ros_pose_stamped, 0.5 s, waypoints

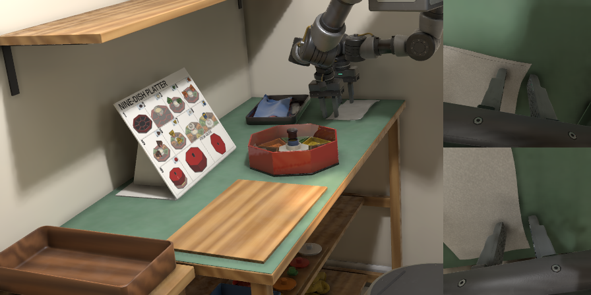R 481 -236 14, -5 -5 -100, 96 26 -7, 33. L 434 -61 14, -3 -12 -99, 96 26 -7, 30. Base. Camera -870 1877 695, 65 -69 -31, -74 -66 -10
right_pose: {position: {x: 0.4810, y: -0.2363, z: 0.0140}, orientation: {x: -0.607, y: -0.794, z: 0.037, w: 0.006}}
right_gripper: {position: 0.0327}
left_pose: {position: {x: 0.4337, y: -0.0614, z: 0.0145}, orientation: {x: 0.607, y: 0.793, z: -0.058, w: 0.023}}
left_gripper: {position: 0.0302}
base: {forward: 0.0000, left: 0.0000, turn_left: 0.000}

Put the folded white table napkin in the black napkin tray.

right_pose: {position: {x: 0.4787, y: -0.2377, z: 0.0116}, orientation: {x: -0.607, y: -0.794, z: 0.039, w: 0.003}}
right_gripper: {position: 0.0239}
left_pose: {position: {x: 0.4312, y: -0.0619, z: 0.0121}, orientation: {x: 0.607, y: 0.792, z: -0.058, w: 0.021}}
left_gripper: {position: 0.0241}
base: {forward: -0.0001, left: 0.0000, turn_left: 0.000}
